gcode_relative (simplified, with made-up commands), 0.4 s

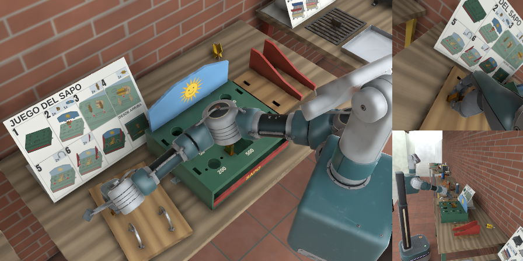R 612 95 42, 0 1 -100, 88 -48 0, 7, tips 15 34 124, 24 55 126, 7 57 125, -10 40 61, -21 39 56. Base. Camera 90 528 1152, 31 -56 -77, -88 -47 -1

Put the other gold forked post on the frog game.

G91 G1 X-0.2 Y-0.2 Z7.0 A0.0 B0.0 C0.0 S0.0
M100 (ring) 0.2 0.6 -3.5
M100 (little) -0.3 0.1 -2.9
